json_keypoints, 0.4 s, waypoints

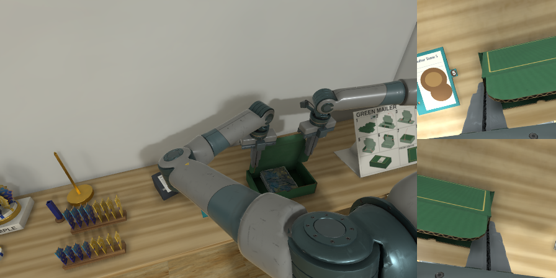R 632 -120 950, 12 -1 -99, 7 -100 2, 2. L 634 120 948, 12 1 -99, -8 -100 -2, 2. Base. Camera -53 408 1645, 79 -12 -60, -22 -97 -8
{"right": {"points": [617.6, -118.2, 1068.8, 631.1, -109.0, 949.5, 632.6, -130.8, 950.0]}, "left": {"points": [619.6, 119.3, 1067.5, 633.4, 109.4, 948.2, 635.2, 131.2, 948.6]}, "base": [0.0, 0.0, 0.000]}

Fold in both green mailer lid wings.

{"right": {"points": [599.8, -114.4, 1059.8, 624.9, -103.5, 942.6, 623.1, -123.4, 942.0]}, "left": {"points": [604.1, 116.4, 1059.9, 627.5, 104.4, 942.4, 626.0, 124.9, 941.8]}, "base": [-0.1, -0.2, 0.000]}
